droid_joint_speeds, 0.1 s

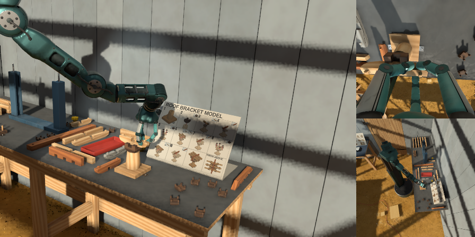R joints -8 44 44 39 -99 85, 561 135 157, -8 -2 -100, 30 -95 0, 16, tips 0 -12 149, 9 5 150, -23 13 152. Torso joints 752. Base. Camera 342 -1267 696, 24 93 -29, 97 -23 7

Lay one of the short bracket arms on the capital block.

[0.00, 0.00, -0.06, 0.00, 0.04, -0.03, 0.99, 0.000, 0.000, 0.000, 0.000, 0.000, 0.000, 0.000, 0.000, 0.000, 0.000, 0.000, 0.000, 0.00]
